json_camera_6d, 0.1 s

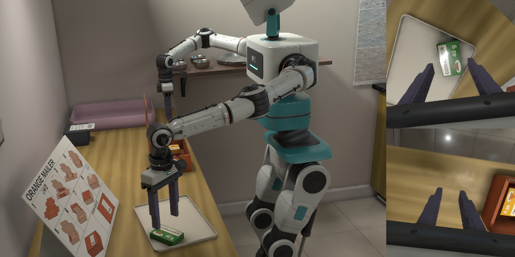R -113 -57 2024, 5 94 35, 16 34 -93, 36. L -81 263 1276, 5 94 33, -60 29 -75, 72. Base. Camera 1554, -5 -94 -34
{"right": {"position": [-0.113, -0.057, 2.024], "rotation": [0.985, -0.107, 0.133, 0.162, 0.336, -0.928], "gripper": 0.036}, "left": {"position": [-0.081, 0.263, 1.276], "rotation": [0.802, 0.165, -0.574, -0.596, 0.294, -0.747], "gripper": 0.072}, "base": [0.000, 0.000, 0.000]}

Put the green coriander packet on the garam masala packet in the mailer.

{"right": {"position": [-0.113, -0.057, 2.024], "rotation": [0.985, -0.108, 0.133, 0.162, 0.337, -0.928], "gripper": 0.036}, "left": {"position": [-0.081, 0.289, 1.285], "rotation": [0.789, 0.171, -0.590, -0.612, 0.290, -0.735], "gripper": 0.069}, "base": [0.000, 0.000, 0.000]}
